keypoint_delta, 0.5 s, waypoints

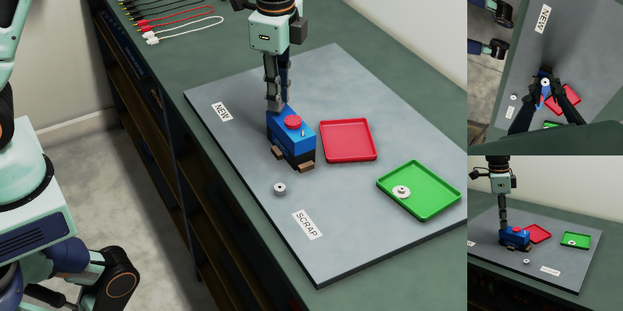R 35 644 871, 0 100 0, 45 0 89, 20. Base. Camera 761, -5 67 74, 100 7 0

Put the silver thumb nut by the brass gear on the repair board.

R500500499540500512460500493 B500500500
